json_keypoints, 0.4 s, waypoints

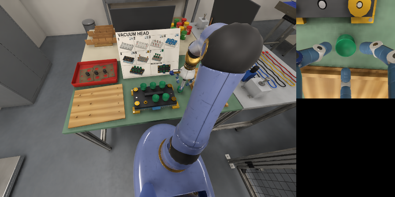R 434 -144 76, 0 0 -100, 86 -51 0, 50, tips 0 -33 147, 29 17 146, -29 17 147. Base. Head -9 57. Camera 9 141 635, 53 -8 -84, -15 -99 0
{"arm": {"points": [433.6, -143.7, 196.0, 403.9, -125.5, 75.9, 464.2, -161.7, 76.1], "thumb": [0.0, -33.1, 146.9], "index": [28.5, 16.7, 146.5], "middle": [-28.7, 16.9, 146.6]}, "base": [0.0, 0.0, 0.000], "head": [-0.150, 1.001]}

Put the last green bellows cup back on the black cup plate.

{"arm": {"points": [435.0, -141.5, 154.0, 405.8, -123.8, 33.8, 465.8, -159.8, 34.3], "thumb": [0.0, -32.2, 146.9], "index": [27.8, 16.0, 146.1], "middle": [-28.8, 17.0, 146.6]}, "base": [0.0, -0.1, 0.000], "head": [-0.149, 0.999]}
